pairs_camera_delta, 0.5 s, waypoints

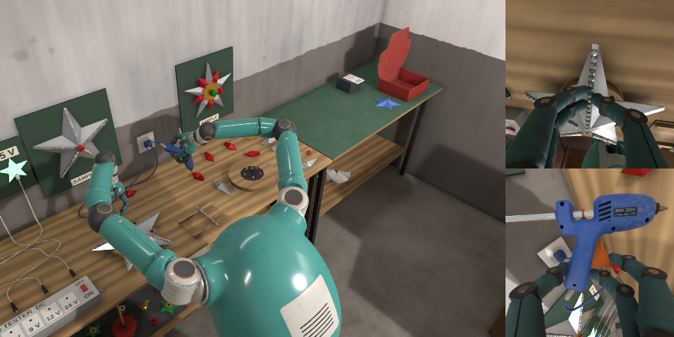R -335 -71 1768, -68 32 66, 27 94 -18, 40, tips 0 -38 146, 12 34 147, -12 3 147. L -518 185 1595, 8 91 41, 72 -34 61, 3, tips 0 10 145, 12 -9 146, -12 -10 146. Base. Camera 1223, 2 -78 -62

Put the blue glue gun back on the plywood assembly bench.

R: position x=+0 y=+0 z=-1 rotation rx=+0.8 ry=-0.4 rz=+0.3 grip=-15 thumb thumb_x=+0 thumb_y=+17 thumb_z=-3 index index_x=+0 index_y=-8 index_z=-2 middle middle_x=+0 middle_y=-20 middle_z=-11 | L: position x=+1 y=+12 z=+8 rotation rx=-1.4 ry=-0.5 rz=+0.5 grip=-3 thumb thumb_x=+0 thumb_y=-12 thumb_z=-6 index index_x=+0 index_y=+10 index_z=-4 middle middle_x=+0 middle_y=+9 middle_z=-4 | base forward=+0 left=+0 turn_left=+0.0
